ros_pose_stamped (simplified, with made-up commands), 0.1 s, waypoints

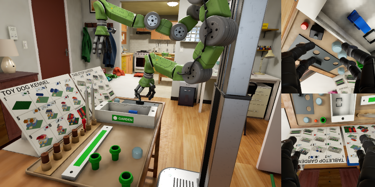R 635 -40 402, 0 0 -100, 0 100 0, 126, tips 18 -74 147, 18 74 147, -18 74 147, -18 -74 147. L 360 -50 127, 19 -22 -96, 77 64 0, 54, tips 18 35 146, 18 -35 146, -18 -35 146, -18 35 146. Base. Camera 140 927 453, 23 -93 -29, -97 -25 3
right_pose: {position: {x: 0.6350, y: -0.0404, z: 0.4023}, orientation: {x: 0.000, y: -1.000, z: 0.001, w: 0.001}}
right_gripper: {position: 0.1261}
right_thumb: {thumb_x: 0.0184, thumb_y: -0.0738, thumb_z: 0.1467}
right_index: {index_x: 0.0184, index_y: 0.0736, index_z: 0.1467}
right_middle: {middle_x: -0.0184, middle_y: 0.0736, middle_z: 0.1467}
right_ring: {ring_x: -0.0184, ring_y: -0.0736, ring_z: 0.1467}
left_pose: {position: {x: 0.3600, y: -0.0501, z: 0.1272}, orientation: {x: 0.419, y: 0.896, z: -0.061, w: 0.133}}
left_gripper: {position: 0.0536}
left_thumb: {thumb_x: 0.0184, thumb_y: 0.0349, thumb_z: 0.1463}
left_index: {index_x: 0.0184, index_y: -0.0347, index_z: 0.1460}
left_middle: {middle_x: -0.0184, middle_y: -0.0350, middle_z: 0.1462}
left_ring: {ring_x: -0.0184, ring_y: 0.0349, ring_z: 0.1463}
base: {forward: 0.0000, left: 0.0000, turn_left: 0.000}

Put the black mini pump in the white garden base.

right_pose: {position: {x: 0.6350, y: -0.0404, z: 0.4022}, orientation: {x: 0.000, y: -1.000, z: 0.000, w: 0.000}}
left_pose: {position: {x: 0.3421, y: -0.0841, z: 0.0995}, orientation: {x: 0.532, y: 0.825, z: -0.103, w: 0.162}}
left_gripper: {position: 0.0528}
left_thumb: {thumb_x: 0.0184, thumb_y: 0.0346, thumb_z: 0.1462}
left_index: {index_x: 0.0184, index_y: -0.0349, index_z: 0.1460}
left_middle: {middle_x: -0.0184, middle_y: -0.0352, middle_z: 0.1462}
left_ring: {ring_x: -0.0184, ring_y: 0.0351, ring_z: 0.1463}
base: {forward: 0.0002, left: 0.0000, turn_left: 0.000}
